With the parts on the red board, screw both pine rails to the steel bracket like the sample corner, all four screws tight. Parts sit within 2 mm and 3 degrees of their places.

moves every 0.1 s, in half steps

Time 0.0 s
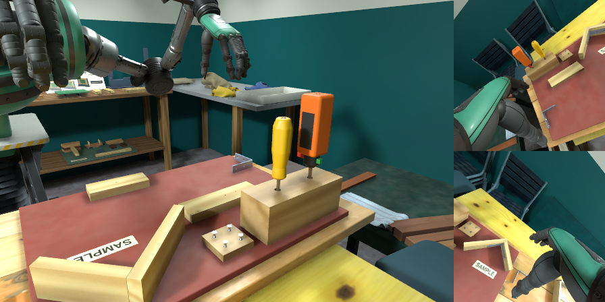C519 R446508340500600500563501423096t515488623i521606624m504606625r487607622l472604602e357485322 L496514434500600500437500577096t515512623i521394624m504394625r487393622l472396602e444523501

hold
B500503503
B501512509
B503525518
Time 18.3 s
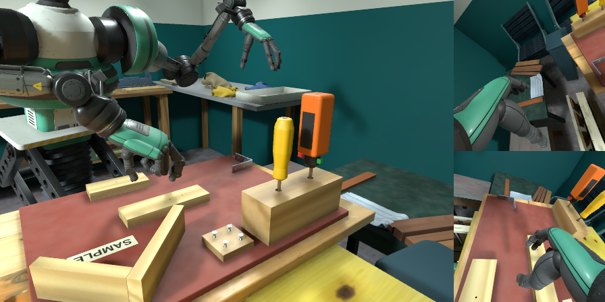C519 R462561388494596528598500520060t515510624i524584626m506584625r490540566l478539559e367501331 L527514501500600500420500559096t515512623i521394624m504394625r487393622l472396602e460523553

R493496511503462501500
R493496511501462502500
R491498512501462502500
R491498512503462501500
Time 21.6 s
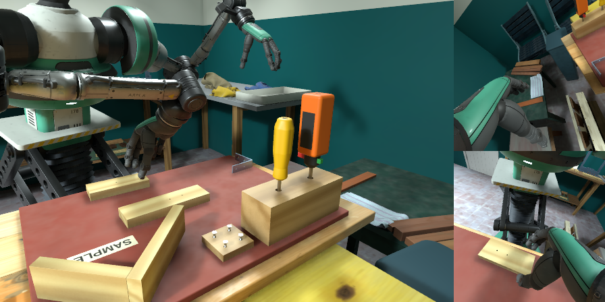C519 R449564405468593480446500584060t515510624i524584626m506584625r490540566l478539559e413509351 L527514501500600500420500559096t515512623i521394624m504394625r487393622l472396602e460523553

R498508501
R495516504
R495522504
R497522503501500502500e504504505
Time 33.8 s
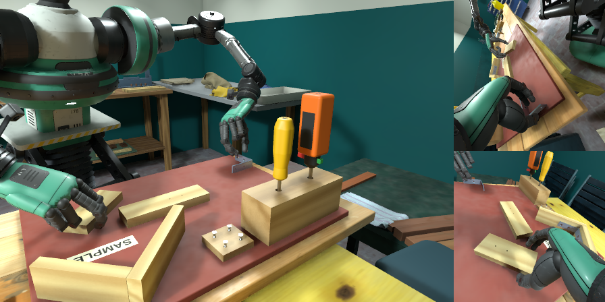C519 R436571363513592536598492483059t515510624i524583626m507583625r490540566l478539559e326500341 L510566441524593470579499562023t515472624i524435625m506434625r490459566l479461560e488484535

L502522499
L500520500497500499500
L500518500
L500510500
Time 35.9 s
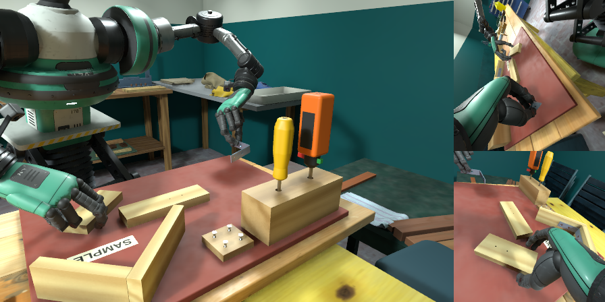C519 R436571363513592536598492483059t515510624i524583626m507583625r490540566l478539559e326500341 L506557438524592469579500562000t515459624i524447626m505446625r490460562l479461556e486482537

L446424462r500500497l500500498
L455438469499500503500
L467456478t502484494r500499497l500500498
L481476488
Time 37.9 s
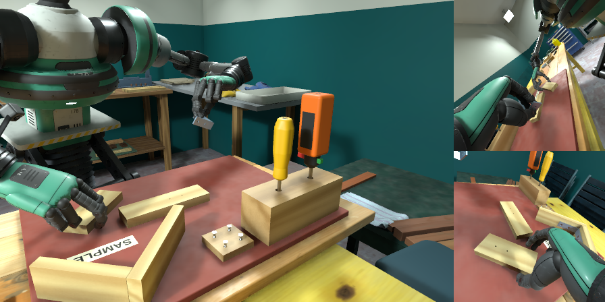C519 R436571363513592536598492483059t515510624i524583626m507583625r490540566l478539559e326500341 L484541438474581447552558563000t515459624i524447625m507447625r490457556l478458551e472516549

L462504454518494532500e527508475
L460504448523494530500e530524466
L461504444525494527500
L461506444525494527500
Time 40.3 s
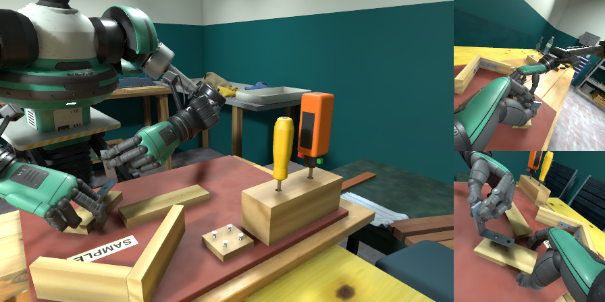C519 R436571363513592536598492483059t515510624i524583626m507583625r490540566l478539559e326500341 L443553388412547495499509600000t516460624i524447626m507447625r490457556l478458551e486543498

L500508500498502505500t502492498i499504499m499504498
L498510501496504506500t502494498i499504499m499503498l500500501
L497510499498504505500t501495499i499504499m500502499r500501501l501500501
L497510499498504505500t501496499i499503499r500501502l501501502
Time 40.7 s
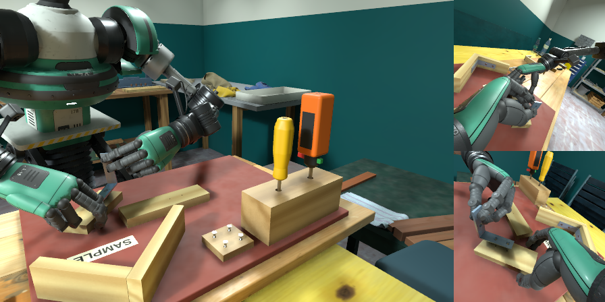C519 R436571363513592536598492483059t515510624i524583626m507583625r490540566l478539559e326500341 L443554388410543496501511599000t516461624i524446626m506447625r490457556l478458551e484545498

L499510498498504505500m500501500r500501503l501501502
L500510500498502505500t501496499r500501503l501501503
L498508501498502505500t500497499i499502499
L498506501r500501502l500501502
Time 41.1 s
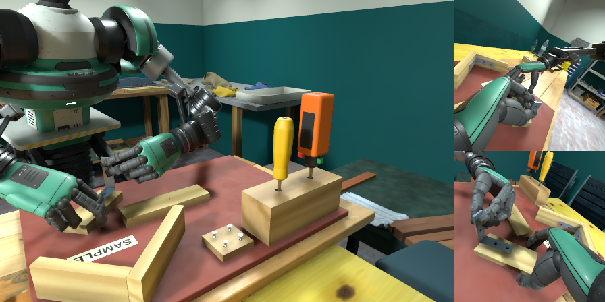C519 R436571363513592536598492483059t515510624i524583626m507583625r490540566l478539559e326500341 L443557388408540497503512599000t516461625i524446626m506447625r490458560l479460554e482547497

hold
Lm500501499r500500502l500500502
L500498500
Lr500500501
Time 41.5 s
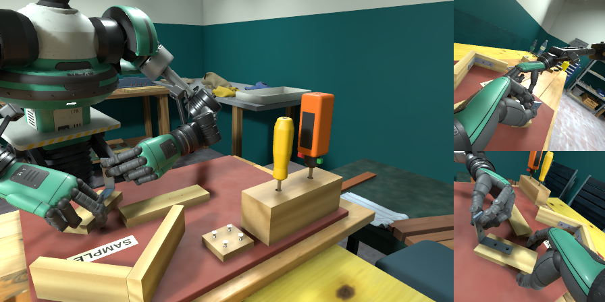C519 R436571363513592536598492483059t515510624i524583626m507583625r490540566l478539559e326500341 L443557388408540498503513599000t515461625i524446626m506447625r490459562l478460556e482548497

hold
L500500500500502500500
L500500500496506501500t500497499
L499500498492508503500
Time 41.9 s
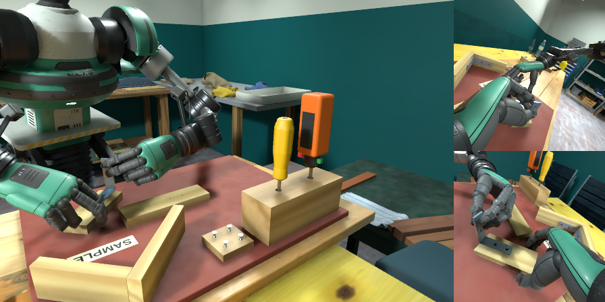C519 R436571363513592536598492483059t515510624i524583626m507583625r490540566l478539559e326500341 L443557388408539499505514599000t515461625i524446626m506447625r490459562l478460557e482548496

L499500498494506502500r500500501
hold
L500500500
L500502500
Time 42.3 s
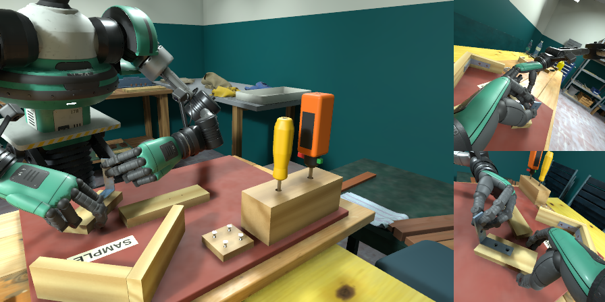C519 R436571363513592536598492483059t515510624i524583626m507583625r490540566l478539559e326500341 L443557388408539500507516598000t515461624i524446626m506447625r490459563l478460557e481549494

hold
hold
hold
L499498503
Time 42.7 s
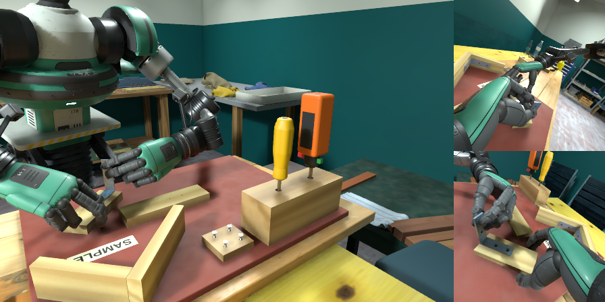C519 R436571363513592536598492483059t515510624i524583626m507583625r490540566l478539559e326500341 L443557388408539500507516598000t515461624i524446626m506447625r490459563l478460557e481549494

L499500503501500502500
L499500503
hold
hold
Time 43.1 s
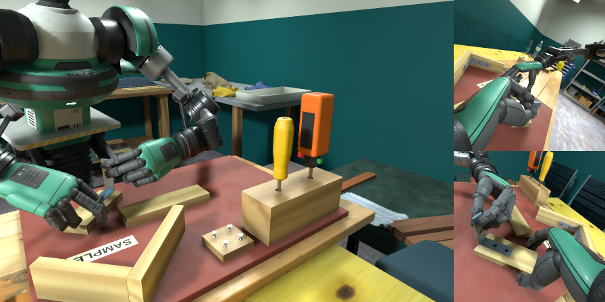C519 R436571363513592536598492483059t515510624i524583626m507583625r490540566l478539559e326500341 L443557388407538501507516598000t515461624i524446626m506447625r490459563l478460557e481549495

hold
L500500500
hold
L500500500
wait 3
L500498500500498500500m501500500
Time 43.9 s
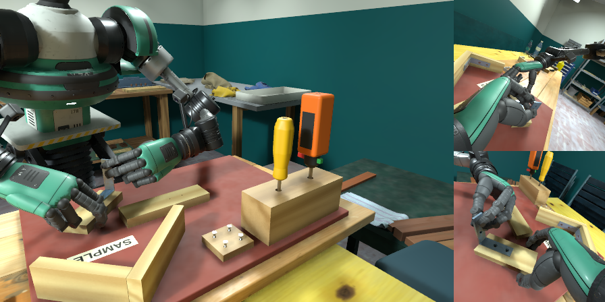C519 R436571363513592536598492483059t515510624i524583626m507583625r490540566l478539559e326500341 L443558388407538500507516598000t515461624i524446626m506446625r490459563l478460557e481549495

hold
hold
hold
L500500500
hold
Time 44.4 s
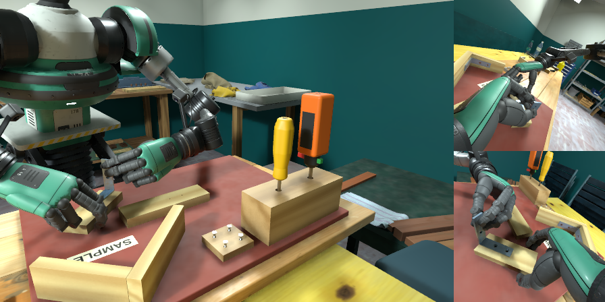C519 R436571363513592536598492483059t515510624i524583626m507583625r490540566l478539559e326500341 L443558388407538500506516599000t515461624i524446626m507446625r490459563l478460557e481549495

L500502500
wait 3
Lt500499500i500501500
Lt499500500i500501500
Lt500501500i500499500m500499500
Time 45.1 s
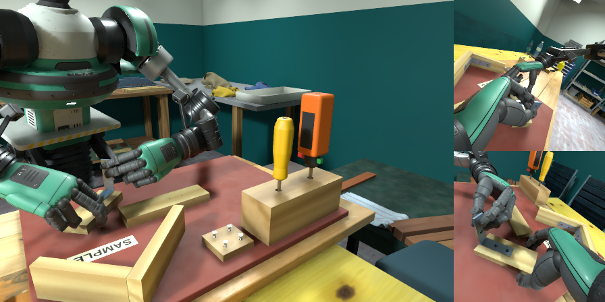C519 R436571363513592536598492483059t515510624i524583626m507583625r490540566l478539559e326500341 L443558388407538500506516599001t515461625i524445626m507446625r490459563l478460557e481549495

Lt500502500i500498500m500498500
Lt500502500i500497500m500497500
Lt500503500i500497500m500497500
Lt500508500i499491499m500492500r500500501l500500501
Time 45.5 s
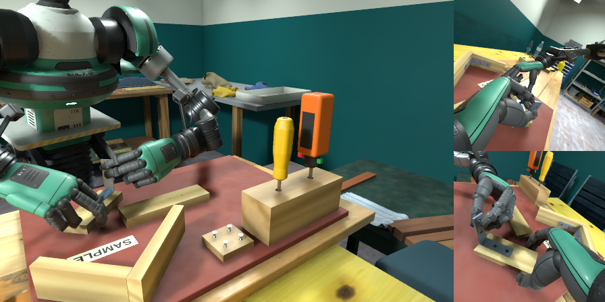C519 R436571363513592536598492483059t515510624i524583626m507583625r490540566l478539559e326500341 L443558388407538500506516599006t515464625i524443626m507443625r490459563l478460557e481549495

Lt500508500m500492500r500500502l500500502
Lm499494500
Li500498500
Lr500501501
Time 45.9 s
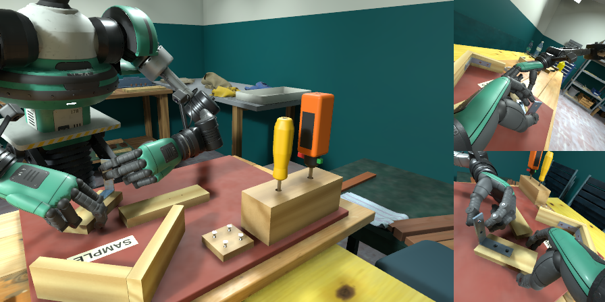C519 R436571363513592536598492483059t515510624i524583626m507583625r490540566l478539559e326500341 L443558388407538500506516599022t515472625i523435625m506435625r490460566l479461559e481549495

Ll501501501
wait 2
L522484501
L546468498499498498500
L567456497500494489500e532464501
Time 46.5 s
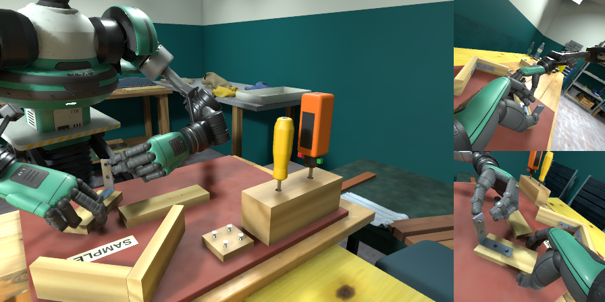C519 R436571363514592536598492483059t515510624i524583626m507583625r490540566l478539559e326500341 L449554387408539499505516599022t515472625i523435625m506435625r490460566l479461559e482548495

L576450494501486480500
L578446493503482471500
L578446491504480469500
L580446491504478469500
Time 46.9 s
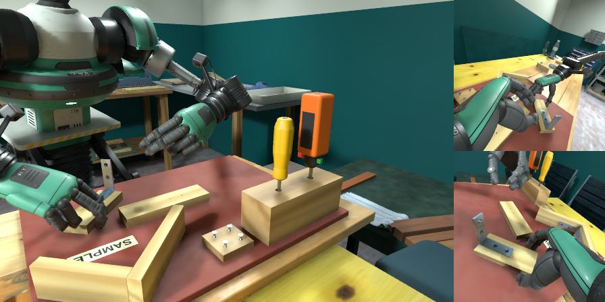C519 R436571363513592536598492483059t515510624i524583626m507583625r490540566l478539559e326500341 L466543385419557488495514599022t515472625i523435625m506435625r490460566l479461559e490537496

L580448491504478469500
L580448491506478468500
L580446491508478468500
L577446490510478469500
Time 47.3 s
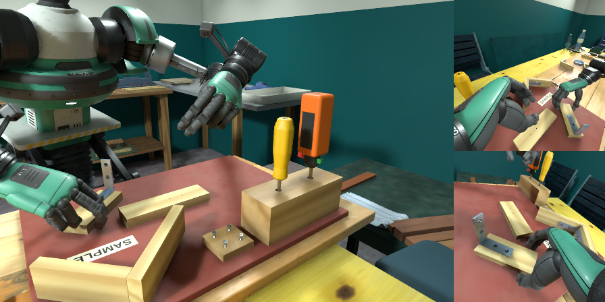C519 R436571363513592536598492483059t515510624i524583626m507583625r490540566l478539559e326500341 L484532383437575479482512598022t515472625i523435625m506435625r490460566l479461559e497526497

L577448490510478469500e523442487
L579448489511478471500e520442484
L579448489513478470500
L576448488513478470500
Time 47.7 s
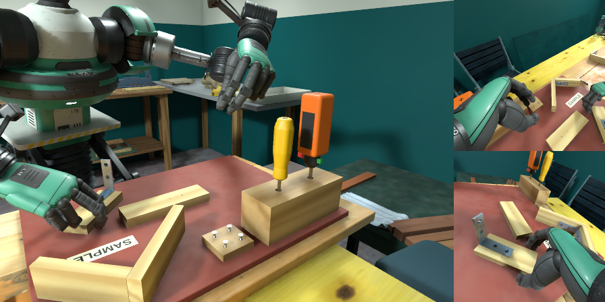C519 R436571363513592536598492483059t515510624i524583626m507583625r490540566l478539559e326500341 L502522381458588478468508594022t515472625i523435625m506435625r490460566l479461559e501514493

L576448488515478471500
L578448487515478471500
L577448485518478472500
L577450485518478472500
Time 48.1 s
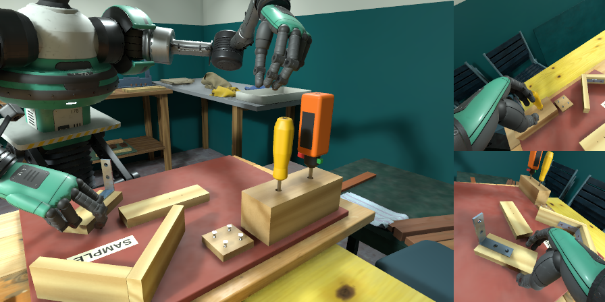C519 R436571363513592536598492483059t515510624i524583626m507583625r490540566l478539559e326500341 L519511378479597484455505589022t515472625i523435625m506435625r490460566l479461559e502503485

L577450485520478472500
L576456486520478474500
L569466486519480476500
L548500491513486483500e492472471
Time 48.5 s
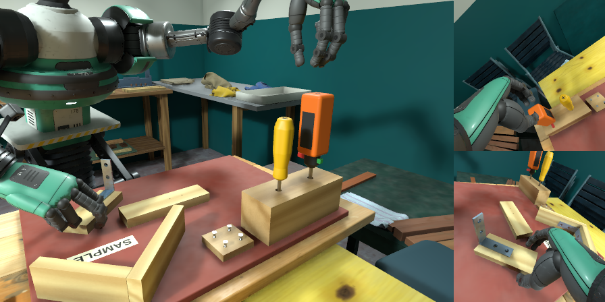C519 R436571363513592536598492483059t515510624i524583626m507583625r490540566l478539559e326500341 L535503376498600496442502582022t515472625i523435625m506435625r490460566l479461559e500491473

L524528496
L508530499501498497500
hold
hold
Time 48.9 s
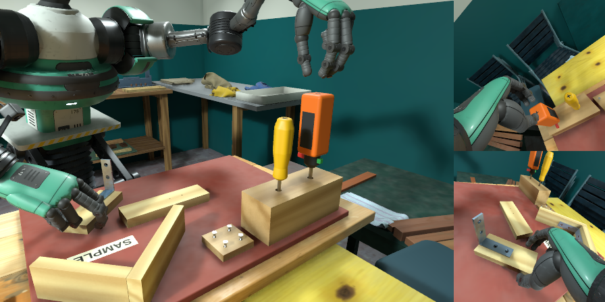C519 R436571363513592536598492483058t515510624i524583626m507583625r490540566l478539559e326500341 L537508376500600497441502581022t515472625i523435625m506435625r490460566l479461559e500491472

hold
hold
hold
Lt500504501i501494502m500497501r500500501
Lt499516502i500481503m500487502r500502512l500501504
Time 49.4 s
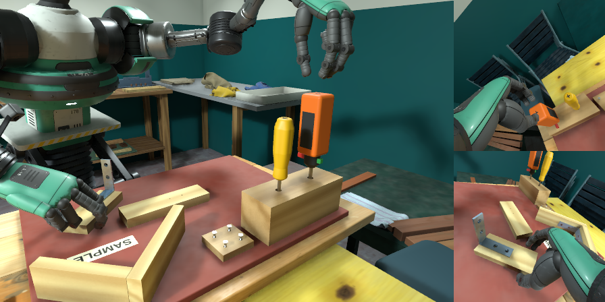C519 R436571363513592536598492483058t515510624i524583626m507583625r490540566l478539559e326500341 L537508376500600497441502581027t515474625i524431627m506433626r490460567l479461560e500491472

Lt500530501i499468501m499477503r499493537l500499526
Lt500534498i497469497m498466500r496459553l497476546
Lt501524496i497480496m498475499r498432539l493445540
Lm499483497l493438514
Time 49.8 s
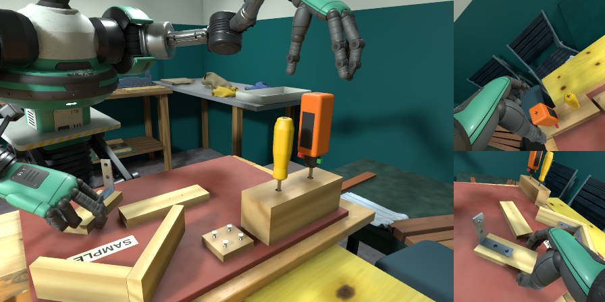C519 R436571363513592536598492483058t515510624i524583626m507583625r490540566l478539559e326500341 L537508376500600497441502581096t515509624i521396625m504398627r487409624l474423611e500491472

Ll496461496
Lr500492498l499484493
Lt500501500l500495497
hold
hold
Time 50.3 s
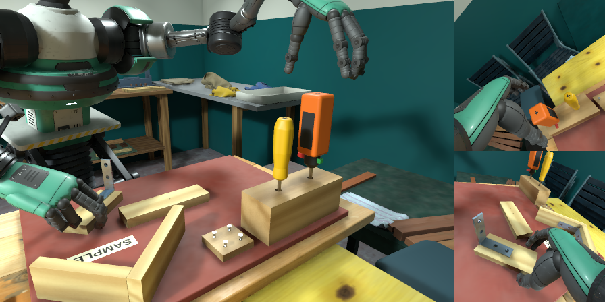C519 R436571363513592536598492483058t515510624i524583626m507583625r490540566l478539559e326500341 L537508376500600497441502581096t515512623i521395624m504394625r487393621l472399604e500491472

L501504502t500499500i500502501m500501500r500501500l499500500
L499526503t500494501i500509501m500506500r500507500l500506503
L499550504502502499500t500489501i500514501m500512500r500512500l500510505
L499562503t500485501i500512500m500512500r500513500l500511504
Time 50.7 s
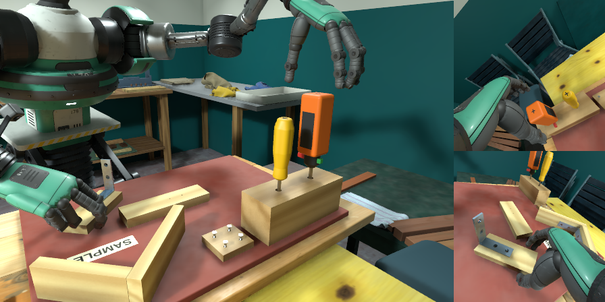C519 R435571363514592536598492483058t515510624i524583626m507583625r490540566l478539559e326500341 L537513376500600498441502581089t515506624i521405626m504400625r487401621l472405607e501494474

L499562503t500487501i500510500m500512500r500513500l500511502
L498560501t500488500i500510500m500512500r500513500
L500560500t500495500i500504500m500511500r500505500
L499558498t500496500i500504500m500505500r500505500
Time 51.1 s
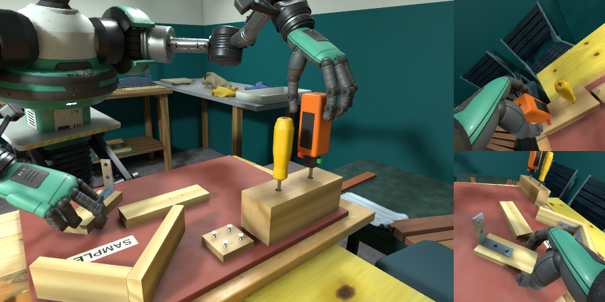C519 R436571363513592536598492483058t515510624i524583626m507583625r490540566l478539559e326500341 L537526376500600498442502581060t515491625i521416626m504416625r488416621l472416609e501501476

L499552498t499500500i501500500m499500500e500518511
L500538500t500488499i500507499m500502499
L500524500t500499500i500502500m500502500
L498512501t500494500i500504500m500503500
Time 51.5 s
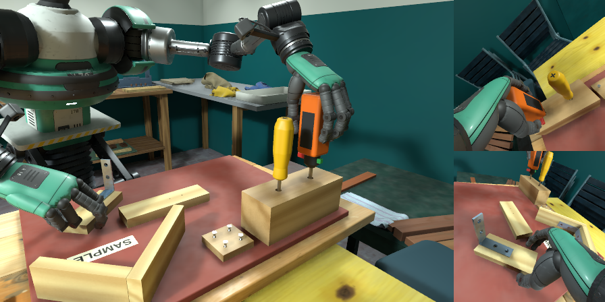C519 R436571363513592536598492483058t515510624i524583626m507583625r490540566l478539559e326500341 L537535376500600498442502581050t515485624i521421625m504418625r488418621l472416609e501504477

Lt500503500i500498500m500500501
Li500498500
Li500497500m500499500
hold
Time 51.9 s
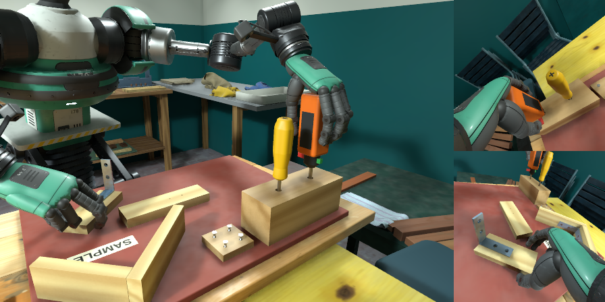C519 R436571363513592536598492483058t515510624i524583626m507583625r490540566l478539559e326500341 L537535376500600498442502581054t515488624i521418625m504418625r488418621l472416609e501504477

L500502500
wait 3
L501502502
hold
L500502500
Li500501500
hold
hold
Lt500494500i500499500m500506500r500506500l500506500
Lt500489500i500499500m500511500r500511500l500512500
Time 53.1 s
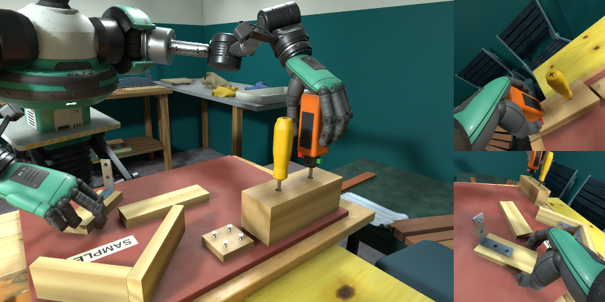C519 R436571363513592536598492483058t515510624i524583626m507583625r490540566l478539559e326500341 L537536376500600498442502581050t515485624i521418625m504421625r488421621l472420609e501504477

Lt500488500m500512500r500512500l500512500
Lt500489500m500499500r500499500l500512500
L499502503500500500500t500495499i500505500m500503499r500502499l500498500
Lt501479494i500514499m500509497r501505499
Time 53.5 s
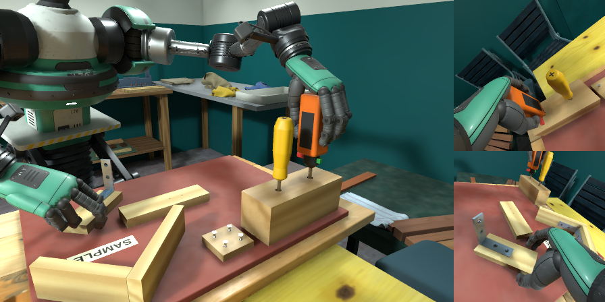C519 R435571363513592536598492483058t515510624i524583626m507583625r490540566l478539559e326500341 L537536376501600498442502581040t516477624i521421625m504424626r487424622l472429609e501504478

Lt504464485i500522496m501515495r501507499
Lt503461482i499519496m501516495r501507499
L501486502t503458481i499522495m501519495r500507499l500501500
L499460503l500504500
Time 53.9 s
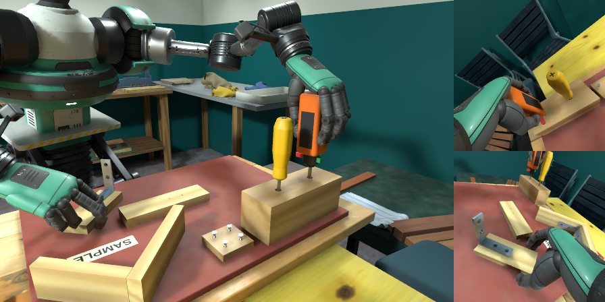C519 R436571363513592536598492483059t515510624i524583626m507583625r490540566l478539559e326500341 L537535376500600499442501581035t517475624i520424625m504425626r487427622l472426609e501504477

L498432501t502459481r500507498
L498420501r501507498
L499416503
L499418503
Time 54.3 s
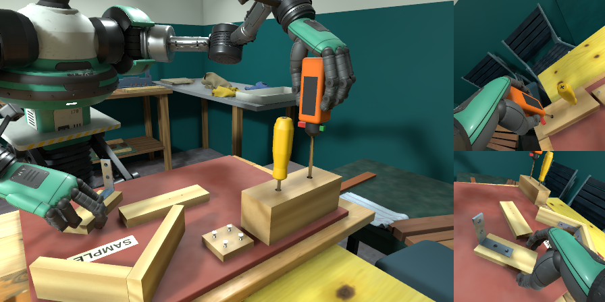C519 R436571363513592536598492483059t515510624i524583626m507583625r490540566l478539559e326500341 L537519376500600498442502581035t518475624i520424625m504426626r487427621l472429609e501498476

L480432505e499466498
L448458510t501458480e503480514
L419480516e506496528
L402498518e506506530
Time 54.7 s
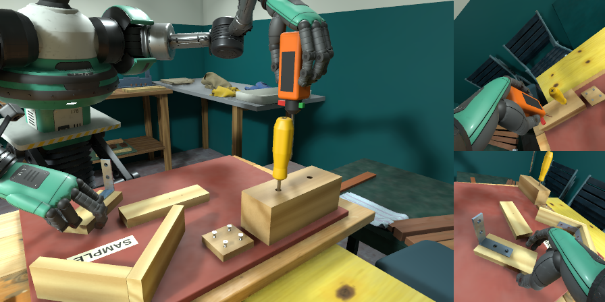C519 R436571363513592536598492483059t515510624i524583626m507583625r490540566l478539559e326500341 L525511379501600498442502581035t518475624i520424625m504426626r487427621l472429609e502494478

L395510514e504508522
L394514506503500501500t500458481e500506506
L396516488e497504484
L403522467503500501500e493504456
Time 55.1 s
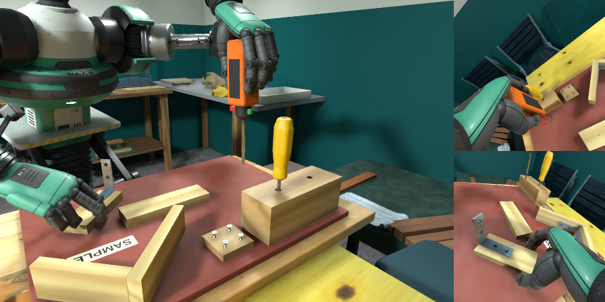C519 R436571363513592536598492483059t515510624i524583626m507583625r490540566l478539559e326500341 L503515378501600498442502581035t517475624i520424625m504426626r487427621l472429609e502496480

L427522439e485500435
L463520415503500501500t499458481
L494522406
L515534412
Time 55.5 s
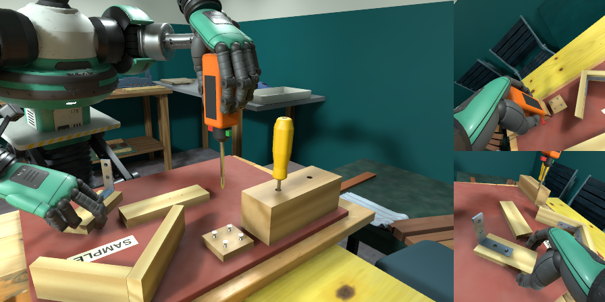C519 R436571363513592536598492483058t515510624i524583626m507583625r490540566l478539559e326500341 L496520361500600500442500581035t517475624i520424625m504426626r487427621l472429609e497496464

L520542436500500500500
L513548470
L506536492
L503516501
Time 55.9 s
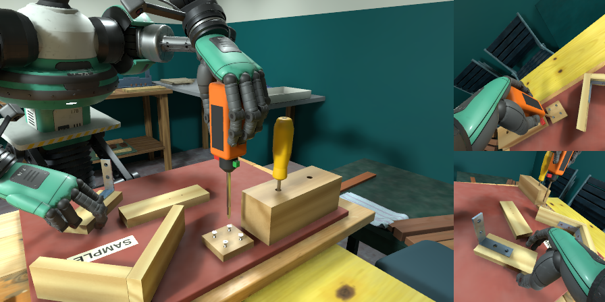C519 R436571363513592536598492483059t515510624i524583626m507583625r490540566l478539559e326500341 L499529354500600501442499581035t516475624i520424625m504426626r487427621l472429609e494499457

Rt499501500 L501502502
hold
Lt499458481i500521495m501518494
L501498502500502500500
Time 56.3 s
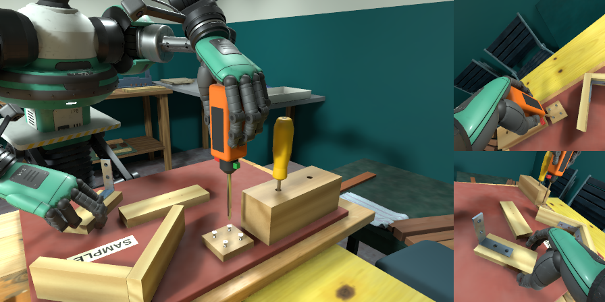C519 R436571363513592536598492483058t515510624i524583626m507583625r490540566l478539559e326500341 L499529354500600500442500581035t516475624i520424625m504426626r487427621l472429609e494500457

L501500502500504500500
L501500502500506500500
Rt500500501 L500500500500506500500
L500502500500506500500
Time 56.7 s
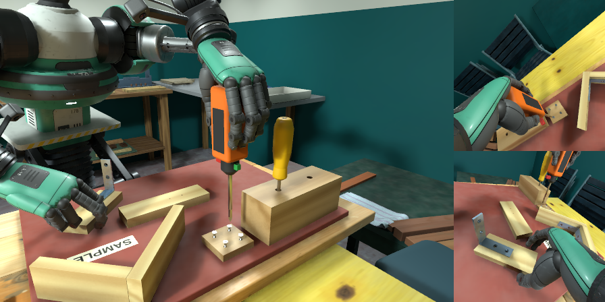C519 R436571363513592536598492483058t515511625i524583626m507583625r490540566l478539559e326500341 L499530354500600500445500583035t516475624i521424625m504426626r487427621l472429609e494500458

L500504500500506500500
L501502502500506500500
L501502502500506500500
Rt500499499 L500500500500506500500
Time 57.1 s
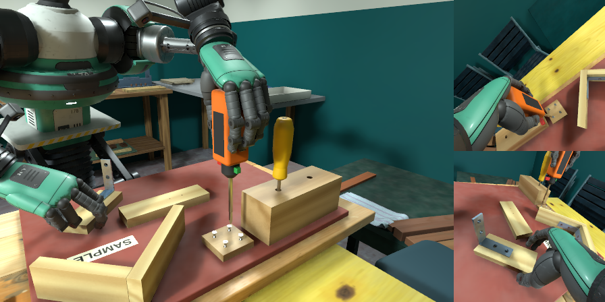C519 R436571363513592536598492483058t515511625i524583626m507583625r490540566l478539559e326500341 L499531354500600501449499586035t516475624i521424625m504426626r487427621l472429609e495501459

Lt498458481r501507499
hold
hold
hold
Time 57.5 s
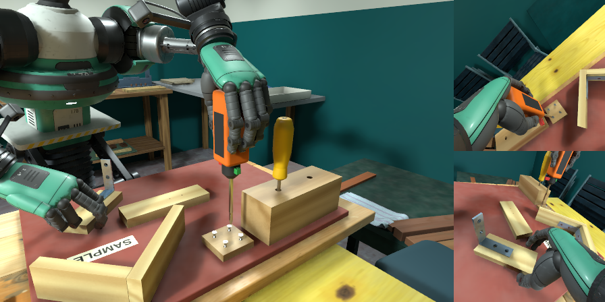C519 R436571363513592536598492483058t515510624i524583626m507583625r490540566l478539559e326500341 L499531354500600501450499586036t514476624i521425625m504425626r488426622l472429609e495501459

hold
L499496503
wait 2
L498496501
Lt501458481i500520495
hold
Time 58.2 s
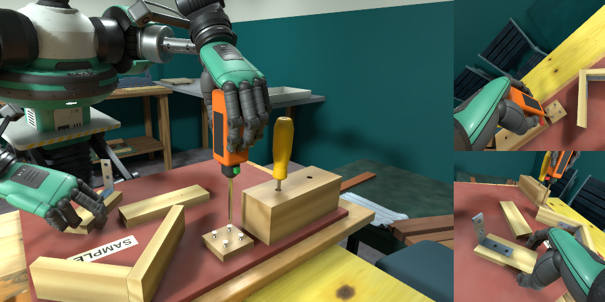C519 R436571363513592536598492483058t515510624i524583626m507583625r490540566l478539559e326500341 L499531354500600501449499586036t514476624i521425625m504425626r488426622l472429609e495501459

Rt500500501
L497496499
L495496498
hold
hold
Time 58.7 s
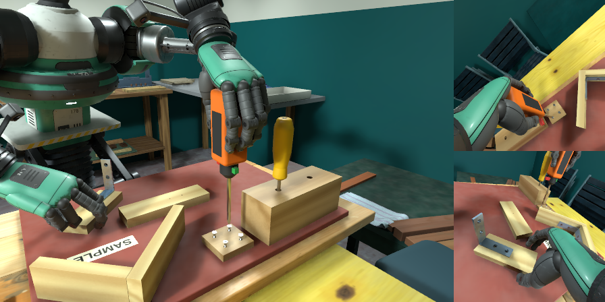C519 R436571363513592536598492483058t515511625i524583626m507583625r490540566l478539559e326500341 L498531354500600501450499586036t514476624i521425625m504425626r488426622l472429609e495501458

Lt502458481
Rt500499499
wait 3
L501498502
hold
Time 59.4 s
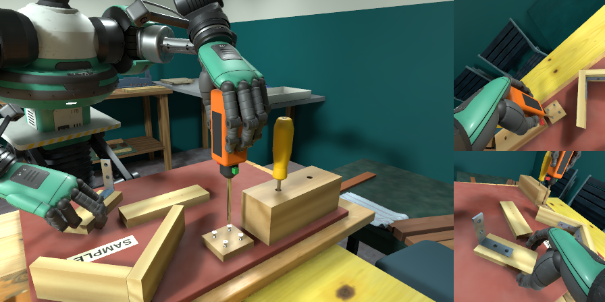C519 R436571363513592536598492483059t515510624i524583626m507583625r490540566l478539559e326500341 L499531354500600501450499586036t514476624i521425625m504425626r488426622l472429609e495501458

hold
L500496500
Lt503458481m501519493r500508498
hold
Rt500500501
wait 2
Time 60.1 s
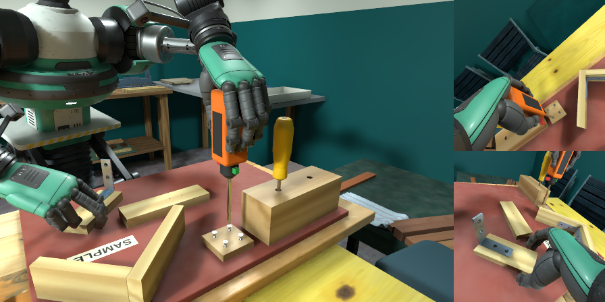C519 R436571363513592536598492483058t515510625i524583626m507583625r490540566l478539559e326500341 L499531354500600501450499586036t515476624i521425625m504426626r487426622l472429609e495501458

hold
R500498500
R500496500t500500499 L501498502500498500500
hold
L500498500500498500500
